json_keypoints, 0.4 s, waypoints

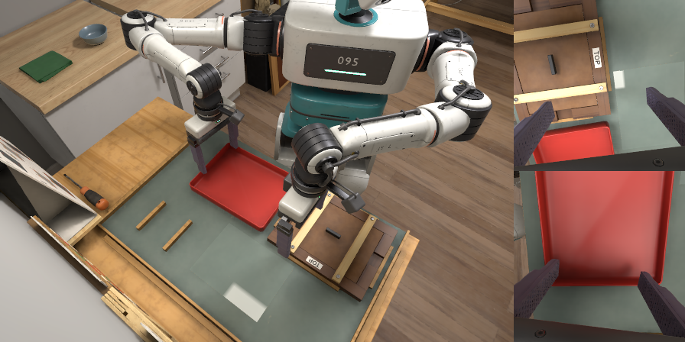R 312 -303 83, 0 0 -100, 86 -51 0, 110. L 521 -49 158, 0 0 -100, 91 -40 0, 128. Base. Camera 851 -60 798, -57 -14 -81, -21 98 -2
{"right": {"points": [311.6, -303.8, 203.2, 255.8, -270.1, 83.2, 367.4, -336.8, 83.1]}, "left": {"points": [521.2, -48.3, 277.7, 589.1, -78.5, 157.8, 453.7, -18.6, 157.5]}, "base": [0.0, 0.0, 0.000]}

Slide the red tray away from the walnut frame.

{"right": {"points": [314.0, -315.6, 165.2, 253.8, -290.8, 45.2, 374.4, -339.5, 45.1]}, "left": {"points": [520.4, -48.4, 277.0, 588.2, -78.5, 157.2, 452.9, -18.6, 156.9]}, "base": [-0.1, 0.0, 0.000]}
